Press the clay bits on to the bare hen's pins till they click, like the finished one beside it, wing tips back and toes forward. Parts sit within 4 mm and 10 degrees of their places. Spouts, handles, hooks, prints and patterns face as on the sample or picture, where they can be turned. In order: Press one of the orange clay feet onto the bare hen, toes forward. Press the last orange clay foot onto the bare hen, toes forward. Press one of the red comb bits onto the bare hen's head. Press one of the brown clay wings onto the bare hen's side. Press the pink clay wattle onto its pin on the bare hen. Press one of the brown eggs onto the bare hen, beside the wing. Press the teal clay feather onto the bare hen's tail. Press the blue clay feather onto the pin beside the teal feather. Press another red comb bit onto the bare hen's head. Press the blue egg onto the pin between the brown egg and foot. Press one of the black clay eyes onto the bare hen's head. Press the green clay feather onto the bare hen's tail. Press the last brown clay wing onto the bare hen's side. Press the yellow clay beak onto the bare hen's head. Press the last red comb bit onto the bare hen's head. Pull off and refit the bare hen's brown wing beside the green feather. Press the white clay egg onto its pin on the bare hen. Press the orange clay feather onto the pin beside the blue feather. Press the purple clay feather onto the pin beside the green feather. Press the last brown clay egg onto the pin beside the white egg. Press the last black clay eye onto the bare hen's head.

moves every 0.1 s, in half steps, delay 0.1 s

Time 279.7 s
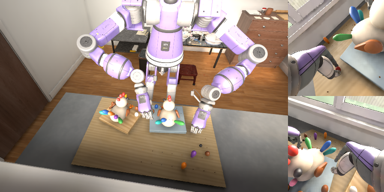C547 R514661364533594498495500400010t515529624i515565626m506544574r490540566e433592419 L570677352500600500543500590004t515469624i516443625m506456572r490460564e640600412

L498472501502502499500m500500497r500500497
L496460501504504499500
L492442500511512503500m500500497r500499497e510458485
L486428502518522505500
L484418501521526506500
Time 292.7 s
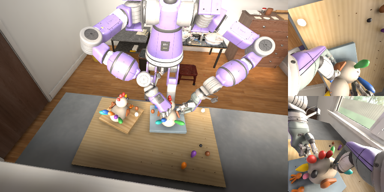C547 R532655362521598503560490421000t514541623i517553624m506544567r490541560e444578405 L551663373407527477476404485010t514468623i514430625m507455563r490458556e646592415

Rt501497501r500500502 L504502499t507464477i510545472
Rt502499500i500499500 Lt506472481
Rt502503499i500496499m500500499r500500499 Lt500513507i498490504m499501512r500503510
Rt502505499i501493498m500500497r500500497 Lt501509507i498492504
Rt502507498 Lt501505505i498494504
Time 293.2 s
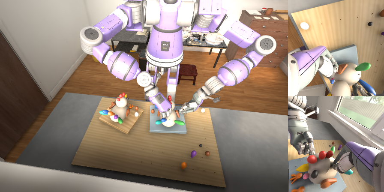C547 R532655362520598503561490421000t514540623i517554624m506544570r490541562e444578405 L553663373407528476475404484000t514455619i517447622m507456566r490458558e647591416

Rt502506498i501494498m500500497r500501497 Lt501500502
R499500498500500500500t502503499i500496498m500500497 L499500498t501499502i500503501
Rm500500497r500501498 Lt501498501i501506500
Ri501496499r500501498 Li501506500
Rm500501498 Li501507499
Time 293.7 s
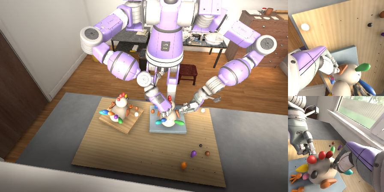C547 R532655362520598503561490421000t514542622i517553624m506544565r490542557e444578405 L554663373407528476475404485000t514459624i516443626m506456574r490460566e647591417

Lt502489496i502512495m500500498r500500499
Rt501501500i500498499 Lt502492498i501508497r500500498
Rt501499501i499501500m500500501r500500501 L494502500t502491497i501507497m500500498
Rt501495502i499505502m500499508r500498507 L489504499t502491497i501508497m500500498
Ri499505501 Lt502490497i501509497r500499499
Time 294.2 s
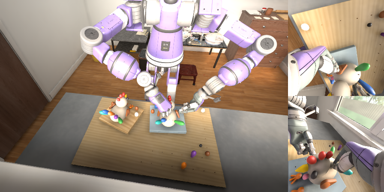C547 R532655362520598503561490421000t514541623i516554624m506545564r490543557e444578405 L554663373407528476475404485000t514457624i516447625m506456572r490460564e647591416

Rt501495501r500499506 Lt503488496i502510496
R498504501t501495501i500501500m500500502r500499505 Lt502487496i502512496m500500499r500500499
Rt501495501m500500502 Lt502486495i502513495r500500499
Rt502494501i500502500m500500502 Lt503485494
R499500502t502492501i500503500m500500502 Lt503484494i503515494m500500499
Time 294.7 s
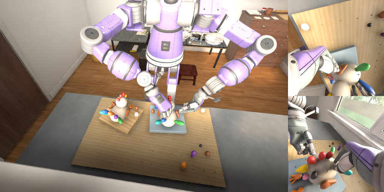C547 R532655362520598503561490421000t514537624i516558625m506544572r490540566e444578405 L554663373407528476475404485000t514457624i516447625m506456570r490459562e647591416

R500494506502500501500t502493501 L492502500t503483493i503516493r500500499
R499484504m500500501 Lt503481492i503517492
R498478501t499501500 Lt503480492i502518492
R498484501t499503499 Lt504479491i503519491m500500499
Lt504478491
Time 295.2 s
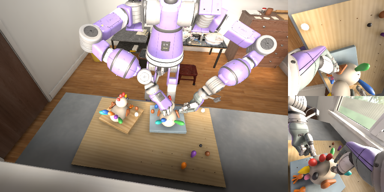C547 R532651363520598504561491421006t515531625i516561625m506544574r490540566e444575405 L554663373407528476475404485000t514457624i518448625m506456569r490459561e647591416

Rt500502500 Lt504478490i503521490r500500499
R499500498 Lt504476489i503522489
Lm500500499
L494504502t504482492i503516492m501500500r500500501
L496502501501500498500t502502498i499498498m500500503r500500503
L498502501t502521500i499481500m500500505r500501505
L500502500501500498500t502525501i499477501m500500502
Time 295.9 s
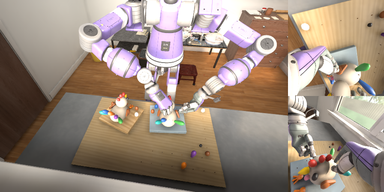C547 R532651363520598504561491421004t515533625i516561625m506544574r490540566e444575405 L554663373407529476475405484000t514458623i516446624m506456570r490459563e647591416

Lt501523501i499482501m500500502
L502500499t500510500m500500502
hold
hold
Lt500499500
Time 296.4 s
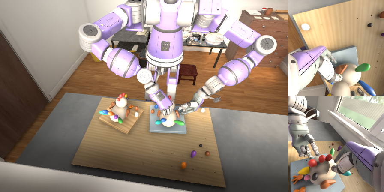C547 R532651363520598504561491421004t515533625i516561625m506544574r490540566e444575405 L554663373407529476474405484026t515482624i515425625m506456574r490460566e647591416

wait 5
L496502499
L489504497
L482506497
L480506497
L484504496
L486504496
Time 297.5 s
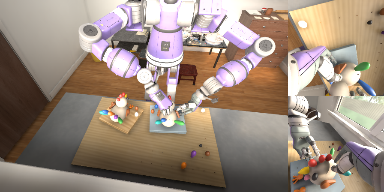C547 R532651363520598504561491421004t515533625i516561625m506544574r490540566e444575405 L551664372407529476474405484026t515482624i515425625m506456574r490460566e645593415

L489504497
hold
hold
L500500500
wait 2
R500508500t500503500i500497500 L502500499t500497500i500503500
R500518500t501510497i501491497m500500499r500501499 L502498501t500495500i500504500
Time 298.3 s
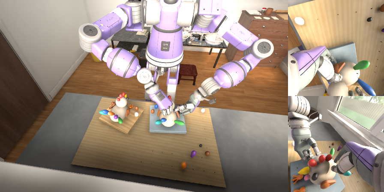C547 R532651363520598504561491421004t515533625i516561625m506544574r490540566e444575405 L549665372407529476474405484026t515482624i515425625m506456574r490460566e644594413

R500520500t500502500i500498500m500499500 Li500504500
R500516500t500509497i501492497m500500499r500500499 Lt500496500i500504500
R500514500t501518493i503483493m500500497r500500497 L502500499t500497500i500504500
R500512500t499496501i499503501m500500501r500500501 Lt500497500i500504500
R500514500t500494502 Lt500496500i500504500
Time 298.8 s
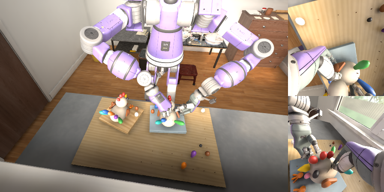C547 R532655363520598504561491421000t515541623i517551623m507544573r490540565e444578405 L549664372407529476474405484017t515476624i515431625m506456574r490460566e644594414

R500518500t500493502 Lt500501500i499500500
R498520501t500494502i499506502 Lt502477493i503522493m500500498r500499499
R499522502t499493502i499504501 Lt505456478i508543477m500500497r500500497
Lt508444463i512553461m500500497
Rt500494502 Lm500500497r500500497
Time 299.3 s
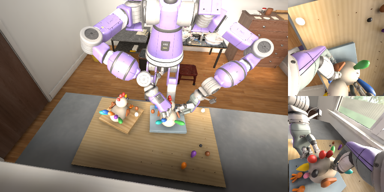C547 R532655363520598504561491421000t515537624i516557625m507544575r490541566e444578405 L549664372407529476474405484013t515473624i516434625m506456572r490460564e644594414

R501520504 Lt509445463i512554460m500500497r500500497
Rt502497501 Lt508448465m500500497r500500497
Ri499503501 Lm500500497r500500497
hold
Rt503500500i499504502 Lt508450466m500500497r500499498
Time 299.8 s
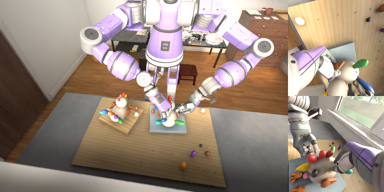C547 R532655363520598504561490421002t513533625i516557625m507544575r490541566e444578405 L549664372407529476475405484010t515468623i515430624m507456567r490460559e644594414

Rt503501500
Rt504502500 Lm500500497r500499498
Rt504503499i499506501 L507506502
L514504504
Rt504503499i499506501 L520502505i513557460m500499499r500498499
Rt503504499 L525500507
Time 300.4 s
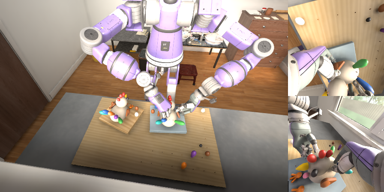C547 R532655363521598503561490421002t515533625i516558626m507544575r490541566e444579405 L549663372407529476475405484010t515468623i515429624m507456563r490459556e644594414

L528500509t507458470i512551464
L513496502i508539476
Rt503505499i500503501 L506498498
hold
Lt505459470i509541473
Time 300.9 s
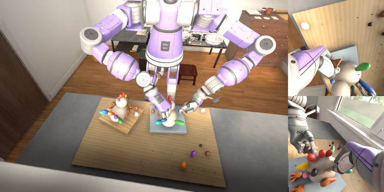C547 R531655362520598503560490421003t515534625i516559626m507544575r490541566e444579405 L553663373407529476474405484000t518459620i518444619m507455562r490457556e647592416

Rt502506499i499502501 L502500499
R506516505t502503499i499505501 Lt504461472i508539475
R506502505 Lt502466479i506534481
R506488505i499506500 Lt501472484i505529486m499500500r500500499
R505478503 Lt500477489i503522492
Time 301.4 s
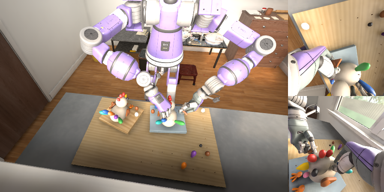C547 R532655363520598504561491421002t516535624i515562626m507544575r490541566e444578405 L553663373407529476474405484000t518461621i518446620m507455561r490457556e647592416

R502474501t500499500i500499499e499474496 Lt499482493i501512497
R499484502t498497501i500497500 Lt499486495i500508498
Lt500487495i501507497m500500501
Ri500498500 Lt500488496i501507498r500500501
Lt500489496i501506498
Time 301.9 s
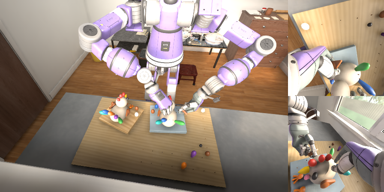C547 R532651363520598504561491421004t515533625i515561626m507544575r490541566e444574405 L553663373407529476474405484000t516463622i517445622m506455561r490457555e647592416

R500502500 Lt500490497
Lt501488497i501509498
hold
R502502499
L501502502
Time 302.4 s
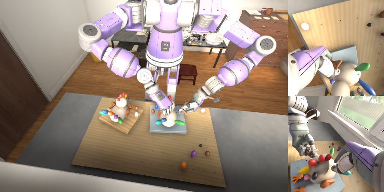C547 R532651363520598504561491421004t515533625i515561626m507544575r490541566e444574405 L554663373407529476474405484000t516463623i517443624m506455562r490457556e647592416

R500502500
L500502500t501489496
hold
R500502500 L504496499499502498500
L514488498499502496500
L520486496497508490500
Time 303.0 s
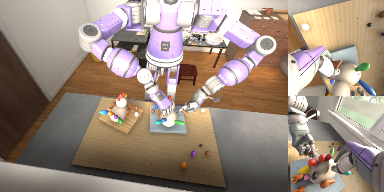C547 R532651363520598504561491421004t515533625i515561626m507544575r490541566e444575405 L554663373407530477473405484000t516463623i517443624m506455562r490457556e647592416

L521490494494514481500
L519496492493520475500
L516500491490522472500
L516502491490524472500
L516502491490522472500e487490477
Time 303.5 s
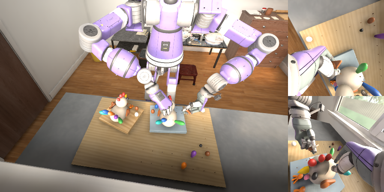C547 R532651363520598504561491421004t515533625i515561626m507544575r490541566e444575405 L559662372412546487454411496000t516463623i517443624m506455562r490457556e647589415

L516504489492522471500
L514504490492522471500
L514508492492522471500
L514506492489524470500
L514506492489524470500
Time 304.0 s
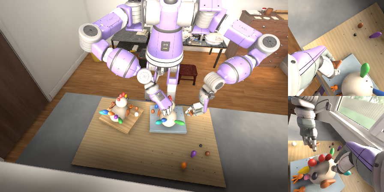C547 R532651363520598504561491421004t515533625i515561626m507544575r490541566e444575405 L564664370425566499434426514000t516463623i517443624m506455562r490457556e644587409

L512506492490522472500
L512508492492522471500t502489496i501509497m500500501
L512508490492522471500
L512508490490522472500
L510510493490522472500
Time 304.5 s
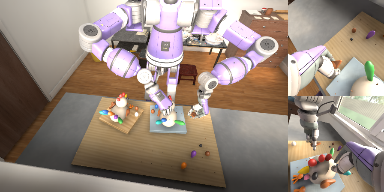C547 R532651363520598504561491421004t515533625i515561626m507544575r490541566e444575405 L568666367445583506423446534000t517463623i516444624m506455562r490457556e639588404

L513508494490522472500
L513510494489522470500e474498476
L510510493490522472500
L510510493492522471500
L511512495492522471500
